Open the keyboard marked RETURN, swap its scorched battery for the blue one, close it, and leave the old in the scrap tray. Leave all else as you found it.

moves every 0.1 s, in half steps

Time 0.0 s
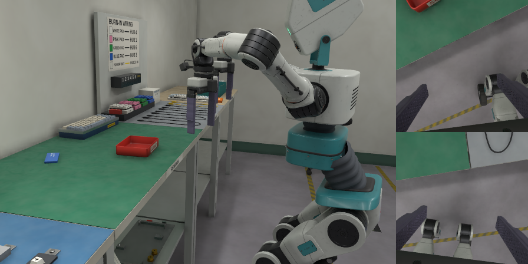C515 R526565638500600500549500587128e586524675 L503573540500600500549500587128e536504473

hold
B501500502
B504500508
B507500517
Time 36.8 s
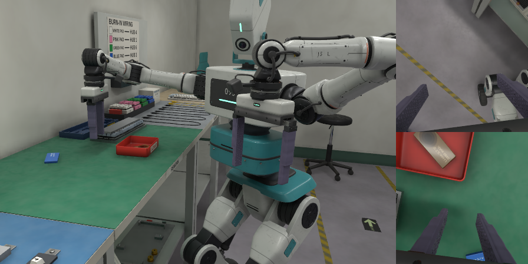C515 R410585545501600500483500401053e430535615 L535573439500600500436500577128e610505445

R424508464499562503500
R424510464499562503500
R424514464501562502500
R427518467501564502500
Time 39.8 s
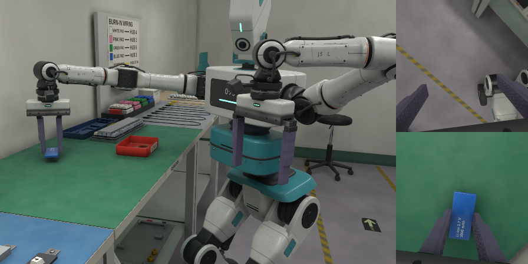C515 R378594531500600500405500468039e430537585 L535574439500600500436500577128e610505445

R499476553500464500500
R500480566500452500500
R501484572499442498500
R501490572499438498500
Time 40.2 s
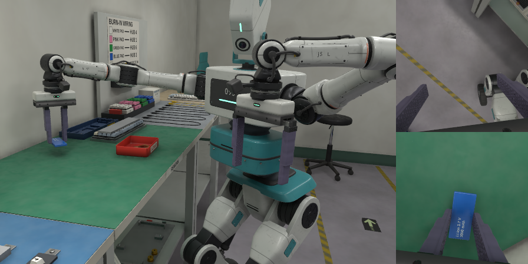C515 R378590545500600500423499436039e429536599 L535573439500600500436500577128e610505445

R501494572502436499500
R501494572502436499500
R501494572500436500500
R501494572500436500500
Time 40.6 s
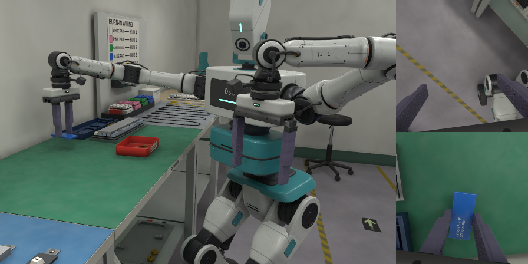C515 R378589562500600500463500407039e430537614 L535573439500600500436500577128e610505445

R507496571500436500500e516500562
R514498568500436500500e517498561
R517498568502436499500
R513500570501436497500
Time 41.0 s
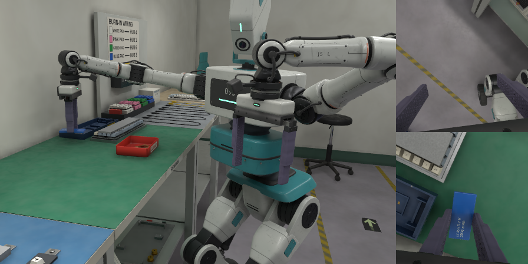C515 R380588577499600500512500401039e434537628 L535573439500600500436500577128e610505445

R507500571499436498500
R501502572500436500500
R493502575502436499500
R488504575502436499500
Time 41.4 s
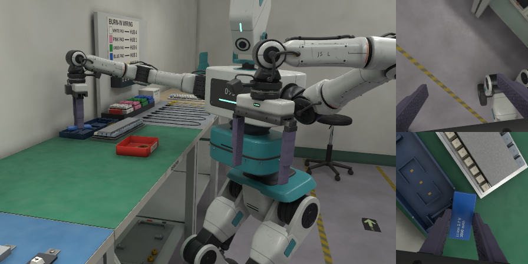C515 R380588594500600500558500418039e439539638 L535573439500600500436500577128e610505445

R487504576500434500500
R487506576500436500500
R494508569500442500500
R501510561501450502500
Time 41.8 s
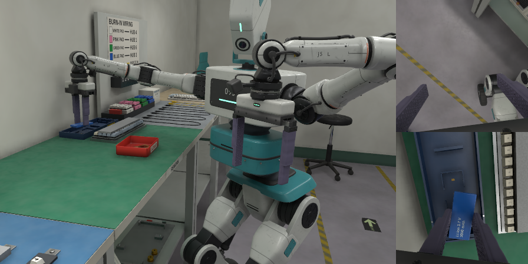C515 R378590610500600499589499455039e443540644 L535573439500600500436500577128e610505445

R501514547501462502500
R497518536502474499500
R497524520502486499500
R498524505
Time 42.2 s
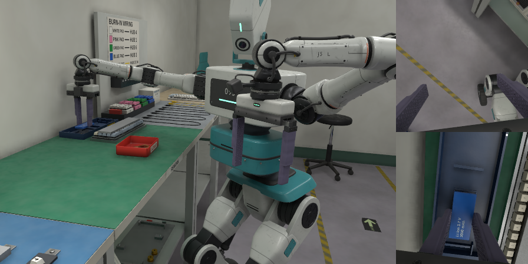C515 R378594618500600500597500475039e445541648 L535573439500600500436500577128e610505445

R500518500
R500512500
R500506500
hold
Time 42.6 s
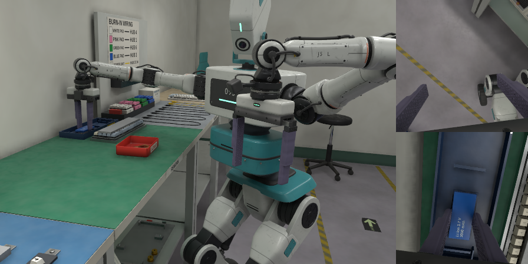C515 R378597618500600500597500475039e446542648 L535573439500600500436500577128e610505445

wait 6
R499502498
R501504497
R502504499
R500504500
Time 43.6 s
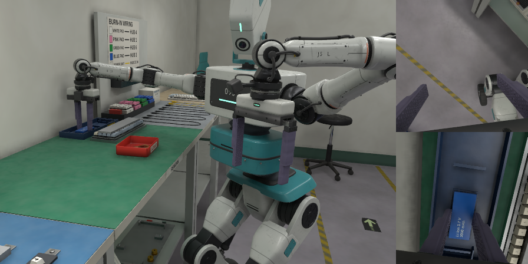C515 R378598618500600500597500475039e446542648 L535573439500600500436500577128e610505445

R500506500
R500508500
hold
hold
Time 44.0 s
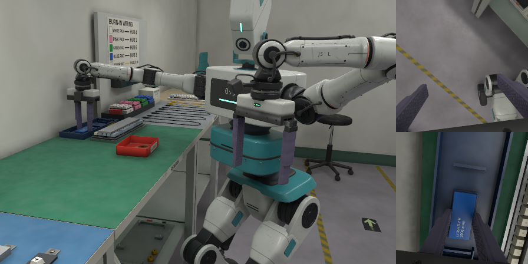C515 R378598618499600501597501475039e446542648 L536573439500600500436500577128e610505445

R500502500
R500496500
hold
hold
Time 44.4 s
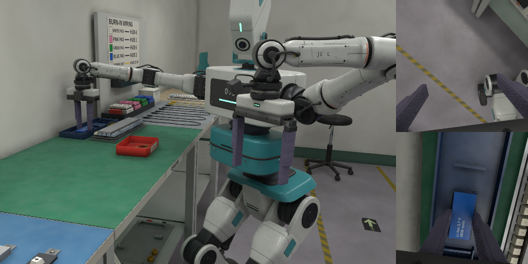C515 R378597618500600500597500475039e446542648 L535573439500600500436500577128e610505445

R500502500
R500504500
R500506500
R500508500
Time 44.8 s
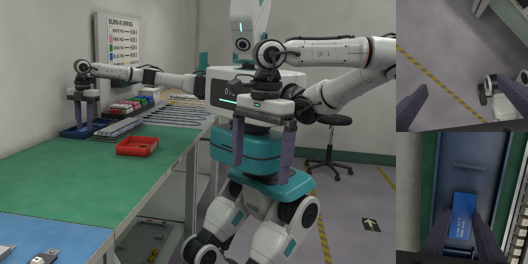C515 R378598618500600500597501475039e446542648 L536573439500600500436500577128e610505445

hold
hold
R500502500
R500496500
hold
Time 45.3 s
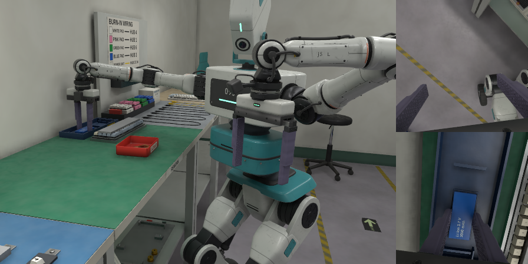C515 R378598618500600500597500475039e445542648 L535574439500600500436500577128e610505445

hold
R502502499
R500504500
R500506500
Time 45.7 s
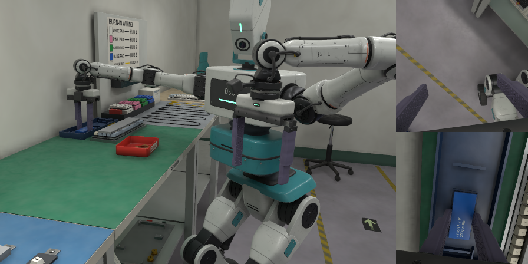C515 R378598618500600500597500475039e446542648 L535573439500600500436500577128e610505445

R500508500
R500508500
hold
hold
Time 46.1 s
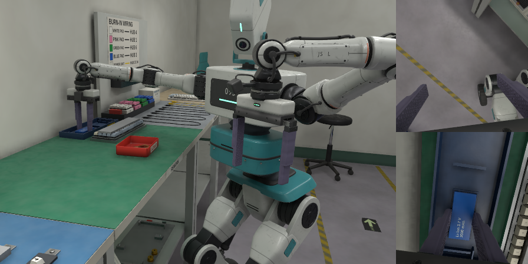C515 R378598618500600499597500475039e446542648 L536573439500600500436500577128e610505445

R500500500
R500494500
hold
R500498500
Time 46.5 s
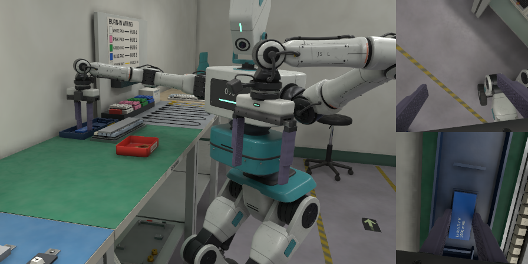C515 R378597618500600500597500475039e445542648 L535573439500600500436500577128e610505445

R500502500
R500504500
R500506500
R501508502
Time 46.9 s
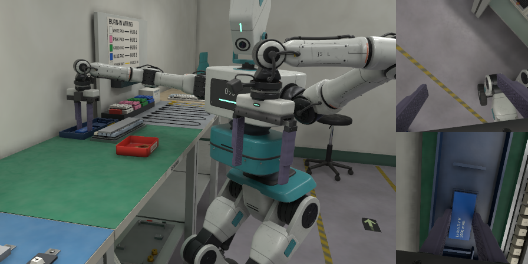C515 R378598618500600500597500475039e446542648 L535573439500600500436500577128e610505445

hold
hold
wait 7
R501504502
R499502503
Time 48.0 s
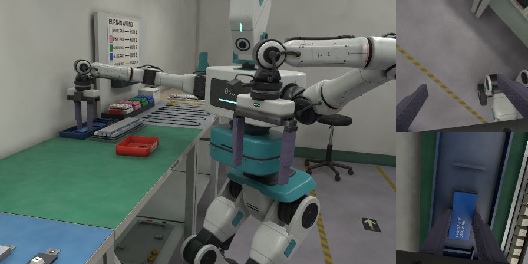C515 R378598618500600499597500475039e446542648 L535573439500600500436500577128e610505445

hold
R501502502
hold
R501498502
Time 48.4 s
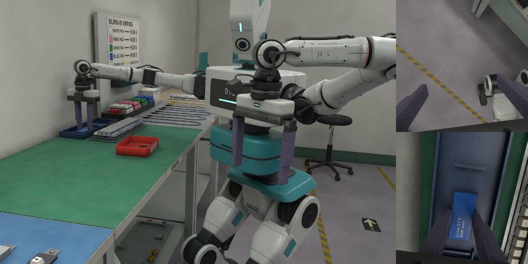C515 R378598618500600500597500475039e446542648 L535573439500600500436500577128e610505445

hold
hold
R500502500
hold
R500504500
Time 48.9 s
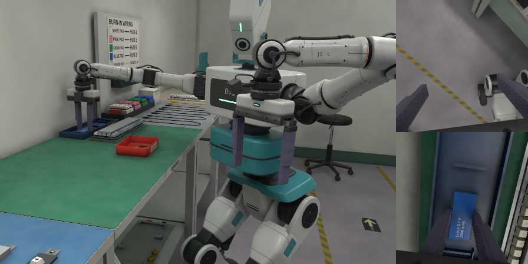C515 R378599618500600500597500475039e446542648 L535573439500600500436500577128e610505445

hold
hold
R500502500500500500514
R500502500500500500509
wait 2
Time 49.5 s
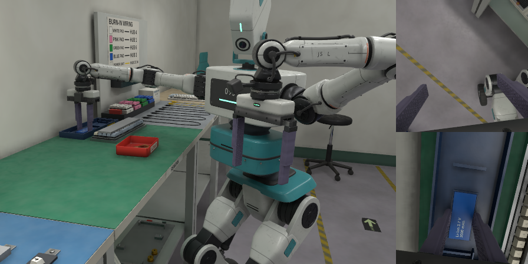C515 R378599618500600500597500475040e446542648 L535573439500600500436500577128e610505445

hold
hold
R500496500
R500478500
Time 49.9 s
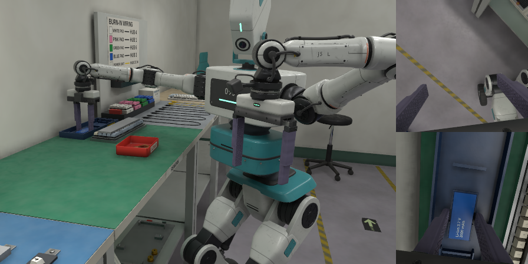C515 R378599618500600500597500475048e446542648 L535573439500600500436500577128e610505445

R503460501500500500522
R517454502
R536458503
R557466505
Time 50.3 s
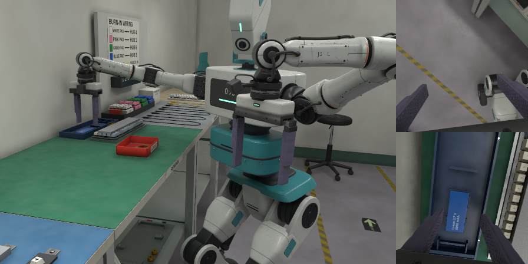C515 R382590618500600500597500475070e447541650 L535573439500600500436500577128e610505445

R576476506
R584484509
R584492509
R579498507e547518536 Le500500500
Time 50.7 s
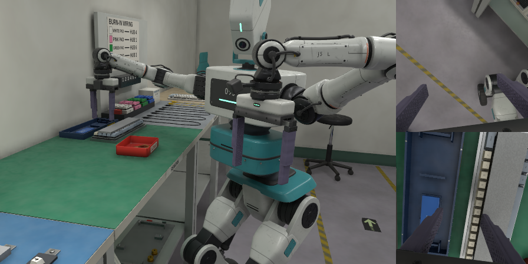C515 R400586620499600500597501475070e458543661 L535573439500600500436500577128e610505445

R574502505
R559506504
R548508504
R533510502
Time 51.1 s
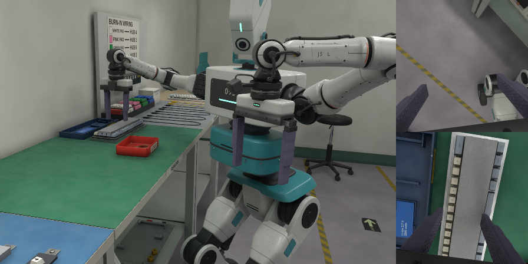C515 R413587621499600500597501475070e467547666 L535573439500600500436500577128e610505445

R519510501
R509506500
hold
hold
hold
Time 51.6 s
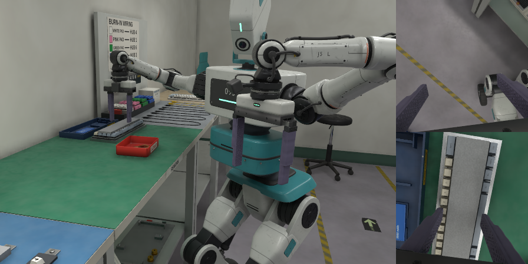C515 R416588622500600500597500475070e469547667 L535573439500600500436500577128e610505445

R500512500
R500522500
R500520500
R500514500
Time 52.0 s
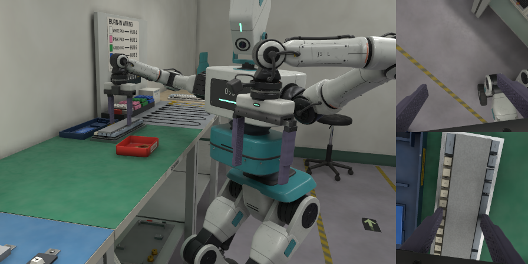C515 R416591622500600500597500475070e470547668 L535573439500600500436500577128e610505445

R500508500
hold
hold
R500500500500500500476
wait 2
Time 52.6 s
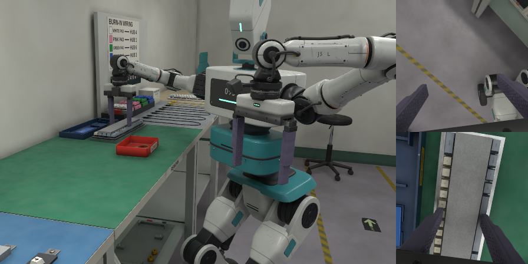C515 R416592622500600500597500475070e470547668 L535573439500600500436500577128e610505445

hold
hold
hold
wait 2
R500488500
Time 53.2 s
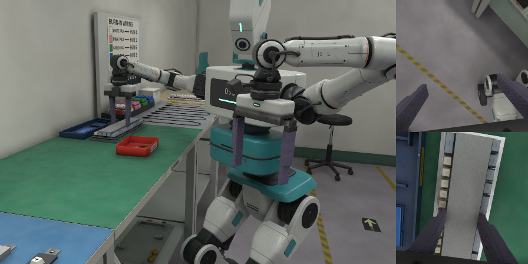C515 R416592622500600500597500475057e470547668 L535573439500600500436500577128e610505445

R496476502e495492498
R480476504e485484494
R459482509
R438490516
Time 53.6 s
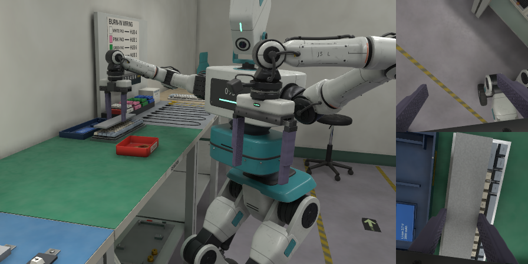C515 R409587623501600500597499475057e467545666 L535573439500600500436500577128e610505445

R422496520
R412502523
R410506524
R418512522
